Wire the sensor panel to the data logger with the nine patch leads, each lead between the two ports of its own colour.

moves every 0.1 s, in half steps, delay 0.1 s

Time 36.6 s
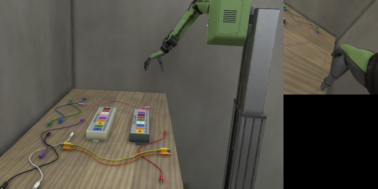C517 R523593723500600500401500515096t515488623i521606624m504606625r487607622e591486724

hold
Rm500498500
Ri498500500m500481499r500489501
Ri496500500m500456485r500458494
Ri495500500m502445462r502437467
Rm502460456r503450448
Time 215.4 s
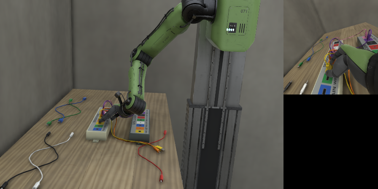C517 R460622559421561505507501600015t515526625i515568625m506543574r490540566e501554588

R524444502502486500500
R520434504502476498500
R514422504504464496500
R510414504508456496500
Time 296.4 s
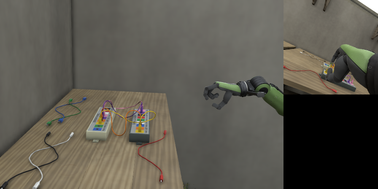C517 R576588529434574490425435511014t517527607i517567608m506544575r490540566e689601550

B459505423
B460505426
R500498498 B462505431
B465504436
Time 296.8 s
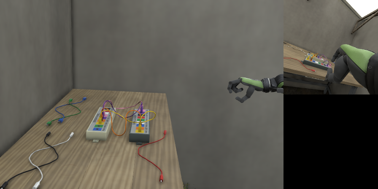C517 R610588559434574507430435529014t517527607i517567608m506544575r490540566e725601552

R496500498 B468504441
B470504445
B473503452
B476503461
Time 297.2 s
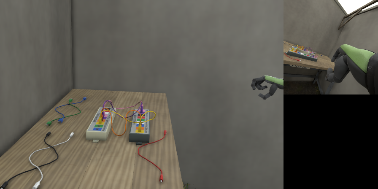C517 R642588576436574520437435543014t517527607i517567608m506544575r490540566e754601546

R496500498 B480503467
R496500498500500500500 B483502473
R496500500 B487502481
B491502486
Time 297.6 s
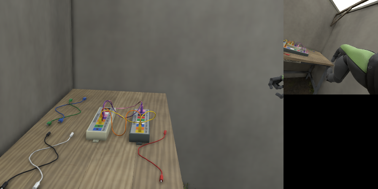C517 R664588583439574528443435550014t517527607i517567608m506544575r490540566e771601539

R496500500 B495502492
B499502498
B505502502
B511502504
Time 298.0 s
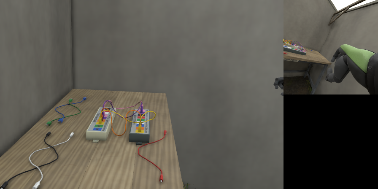C517 R669588584440574529444435551014t517527607i517567608m506544575r490540566e774601537

B518502504
B524502505
B530501507
B536501509
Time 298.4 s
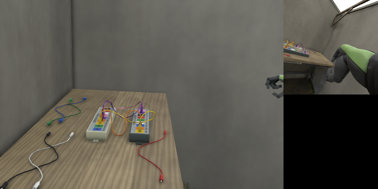C517 R656588583438574526442435548014t517527607i517567608m506544575r490540566e764601542

B542501514
B547501518
B551501522
B556500526
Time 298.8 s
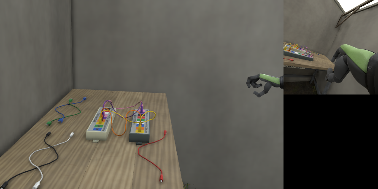C517 R632588583436574521438435543014t517527607i517567608m506544575r490540566e742601551

R498502498 B560500530
B564500535
B566501539
B568501542
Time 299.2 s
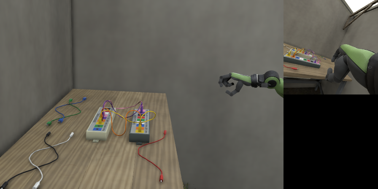C517 R596588581434574514434435536014t517527607i517567608m506544575r490540566e710602561

B570501544
B572501546
R498500498 B572501548
B572502549
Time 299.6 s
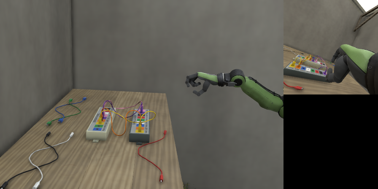C517 R555588573433574505429435527014t517527607i517567608m506544575r490540566e670602569

B571502550
B569502548
B567502546
B565502545
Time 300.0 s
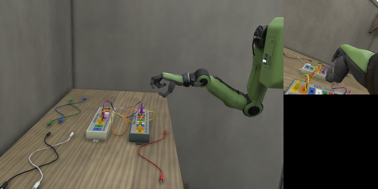C517 R514588558433574495426435516014t517527607i517567608m506544575r490540566e629602570

B562502543
B558502540
B553501537
B549501533
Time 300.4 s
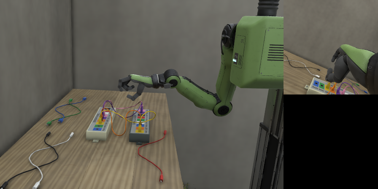C517 R480588540435574487424435507014t517527607i517567608m506544575r490540566e593602567

B543501530
B538501527
B532501522
B526500517
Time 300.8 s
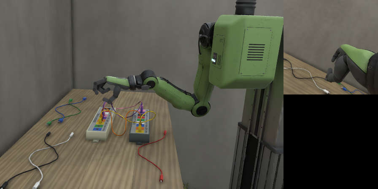C517 R458588524436574481424435500014t517527607i517567608m506544575r490540566e567602562

R504498504 B519500512
R504498504 B512500509
B506500506
hold
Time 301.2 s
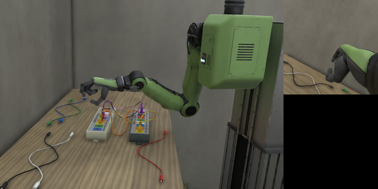C517 R448588517437574478424435497014t517527607i517567608m506544575r490540566e556601559

hold
hold
hold
R488514476488504494500
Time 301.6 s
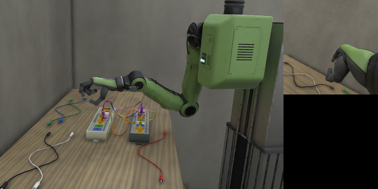C517 R448588516437574478424435496014t517527607i517567608m506544575r490540566e556601559

R476528450474508486500
R465538424468508478500
R457546406468506472500
R453550398472502468500
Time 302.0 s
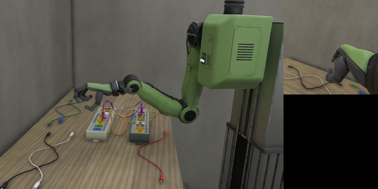C517 R444593507443576468419443509014t517527607i517567608m506544575r490540566e553605543

R453550400478498468500
R453548400486494468500
R453548400492490466500
R455548404496488464500
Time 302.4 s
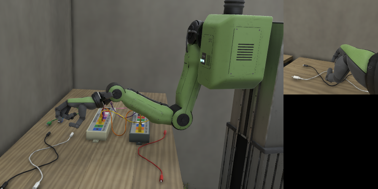C517 R434605484462581454407466517014t517527607i517567608m506544575r490540566e541602520

R457548410500488466500
R463542424504488472500
R472536440506490476500
R482538464506494482500
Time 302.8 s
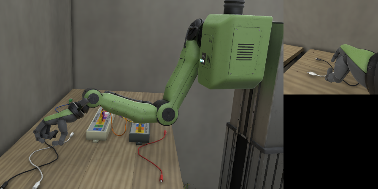C517 R426615464487587452401490508014t517527607i517567608m506544575r490540566e525594508

R492536482504496490500
R498522494502498496500
hold
R500500500500500500500
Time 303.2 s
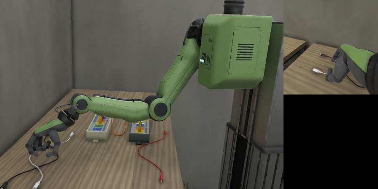C517 R423622459498589454400500504014t517527607i517567608m506544575r490540566e518589506

hold
R500500498
R500506484494502502500
R500514466488504506500
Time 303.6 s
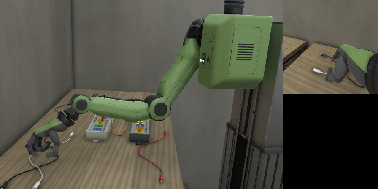C517 R423622458497588454400499505014t517527607i517567608m506544575r490540566e518589506

R500524454486504506500
R500520464490504504500
R500510482
hold
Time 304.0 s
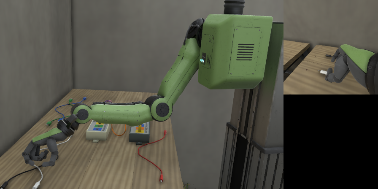C517 R423626450493584446400496507014t517527607i517567608m506544575r490540566e519589503

R500498502500500500500
hold
hold
R500502498
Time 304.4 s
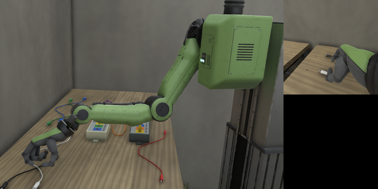C517 R423626450493584446400496507014t517527607i517567608m506544575r490540566e519588502

hold
hold
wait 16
R500504494500498498500
R500510486502496496500
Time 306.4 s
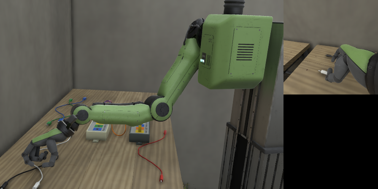C517 R423626450493584446400497507014t517527607i517567608m506544575r490540566e519588502

R500514480502496496500
R500518478504496494500
R500514482504496494500
R502510486502496496500
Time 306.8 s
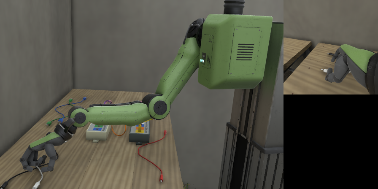C517 R423629446498585448400500504014t517527607i517567608m506544575r490540566e516586501

R502506492
hold
hold
hold
R500512500500500502500
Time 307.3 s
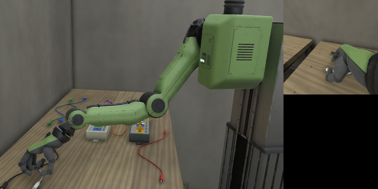C517 R423631444500586448400502503014t517527607i517567608m506544575r490540566e515584500

R500522500498500506500
R500528500500500504500
R500528500
R498522500502500500500
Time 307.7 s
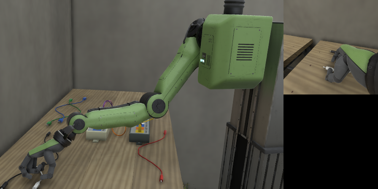C517 R423635444498586448400499503014t517527607i517567608m506544575r490540566e515584500

R500518502502500498500
R500516502
R500514500
R500514500
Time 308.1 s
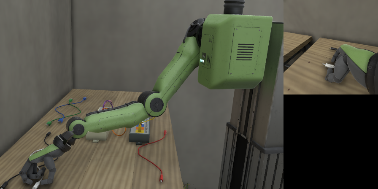C517 R423639444499586449400500503014t517527607i517567608m506544575r490540566e513583500

R500512502
R500508502
hold
hold
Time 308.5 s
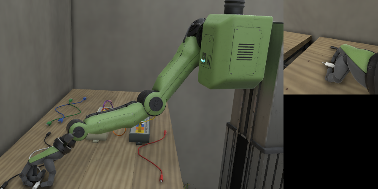C517 R423641444498586449400500503014t518527606i517567608m506544575r490540566e513583500

R500506500t500505500i501495500
hold
Ri501495500
Ri500495500
Ri500495500
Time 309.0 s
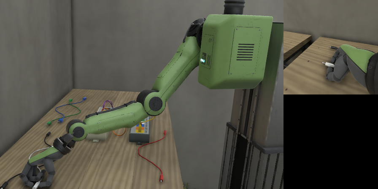C517 R423641444498586449400500503008t518530606i518563608m506544575r490540566e512583500

Rt499502500i500495500
Rt499503500i500495500
Rt499504500i500495500
Rt500502499i501498499m500500499r500500499
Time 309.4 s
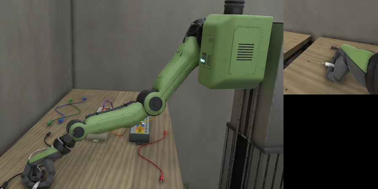C517 R423641444498586449400500503004t518532606i518558608m506544575r490540566e512583500

Rt500504497i501496497m500500497r500500497
Rt500507496i501494496
Rt500506497m500500497r500500497
Rt500507498i501492497m500500497r500500497
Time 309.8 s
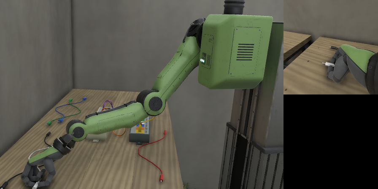C517 R423641444498586449400500503002t518534606i519557607m507544572r490540564e512583500

Rm500500497r500500497
Rt500507497m500500497r500500497
hold
Rm500500497r500501497
R502502500t501512494i502488493m500500497
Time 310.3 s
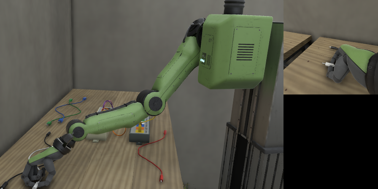C517 R423641444498586449400500503001t518534606i518557608m507544568r490540560e512583500

R502496500500500500500t502518490i504483489m500500497
R502486500498500502500t502516491i501484489m500500497r500501499
R502474500t503512494i498488492m500501498r500501498
R502464506498502502500t503508496i500492495m500501498
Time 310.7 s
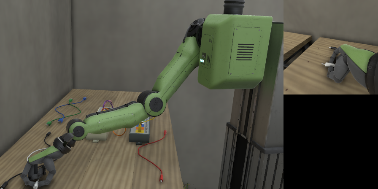C517 R423640445498586449400499503001t516534606i520556608m507544564r490542557e514584500

R500458514498502504500r500501499
R502458536500504504500
R503460564504506502500
R505462588510506502500i502491495
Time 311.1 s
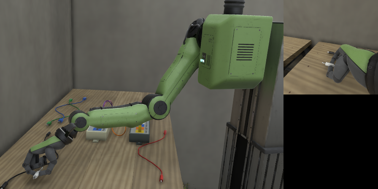C517 R423631449495585448400497505002t518534606i518557608m507545562r490543556e518587502

R507462600512506502500t501511495i502489494
R509460604514506502500t502513493i503487492
R511454602514506502500t502515492i503486491
R513450600516506504500t502516491i503484490
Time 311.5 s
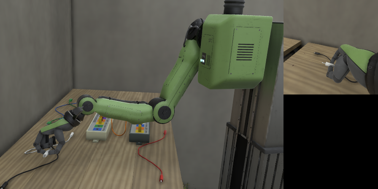C517 R425623470491589456401495509002t518534606i518556608m507545562r490543556e523594511

R517446598516506504500t503518490i504483488
R519446598518506504500
R521448600520506504500
R525450600520506504500
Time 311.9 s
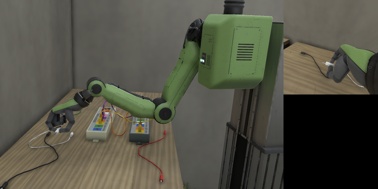C517 R428612492487594468401490513001t518534606i519556608m507545562r490543556e525597523

R529450598522506502500
R531454598524506500500
R533456598526506500500
R535460598526508498500
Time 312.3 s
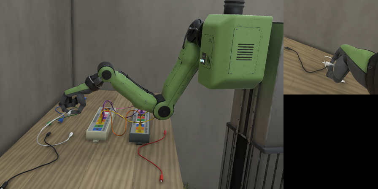C517 R435601514483597484402486516001t519534606i519556608m507545562r490543556e525598538

R539466598528508496500
R543472598530510492500
R545480596530510488500
R547492594530512484500
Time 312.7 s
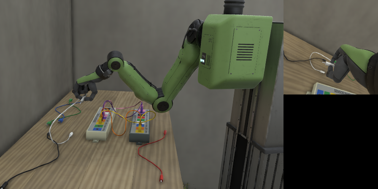C517 R444594535486599506403485519001t519534606i519556608m507545562r490543556e526595555

R549506592528514480500
R549518588526514476500
R547526580524512476500
R543528568520512476500t502516491i504485490
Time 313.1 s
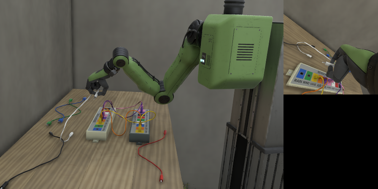C517 R455594556501596527404494526001t519534606i519556608m507545562r490543556e529590570

R534526554514512480500t501511494i502488493
R520516534508510486500t501507497i502492496r500501499
R508506514i501492495
R502500502i499491494
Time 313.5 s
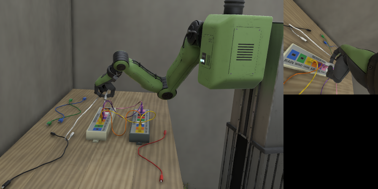C517 R463599568518592536406505534002t518534606i522556608m507545562r490543555e532587577

Rr500499501
R500500500500500500500
hold
B499500503
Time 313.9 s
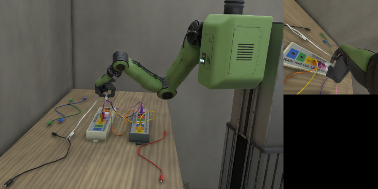C517 R463600568519591536406506534002t518534606i520556608m507545562r490543556e532587577

B496500511
B493500524
B489500537
B485499548
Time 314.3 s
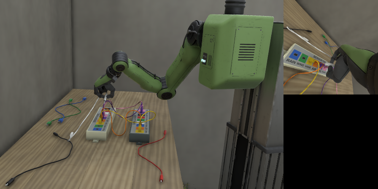C517 R462600564518591537405506531002t518534606i520556608m507545562r490543556e531587576

R500498498 B482499557
B480499565
B479499570
B477498575
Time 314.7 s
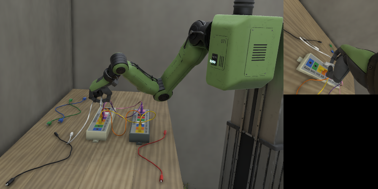C517 R460599544511591539401506515002t518534606i520556608m507545562r490543556e526587567

R500500498 B477498576
B477498574
B478498571
B479499567
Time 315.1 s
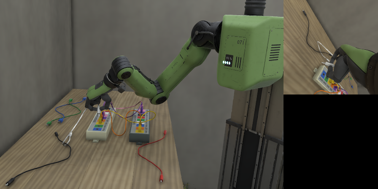C517 R461599517502591541401506492002t518534606i520556608m507545562r490543556e520587554

B481499560
R500500500 B484499551
B487499542
R500500500 B491499530
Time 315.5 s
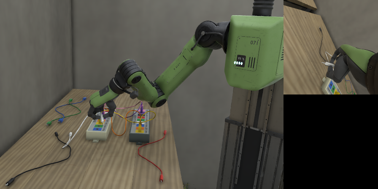C517 R468599496494591540404506473002t518534606i520556608m507545562r490543556e518587543

B495500518
hold
R500502500
hold
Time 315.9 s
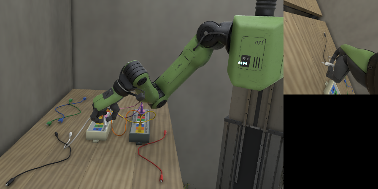C517 R470599489492591540406506468002t518534606i520556608m507545562r490543556e518587540

hold
hold
R500492500t502508497e500494500
R500478500e500478500
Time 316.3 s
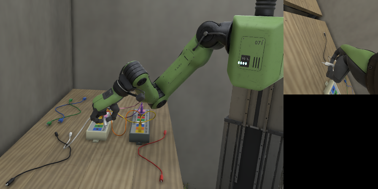C517 R470600489492591540406506468002t518534606i520556608m507545562r490543556e518587540

R500462500e500464500
R502456500e500458500
R502458500e500458500
R500468500e502464502
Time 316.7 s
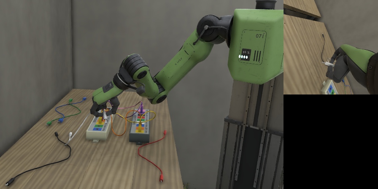C517 R470592489492591540406506468002t519534606i520556608m507545562r490543556e518581540

Re502480502
R500496500
hold
hold
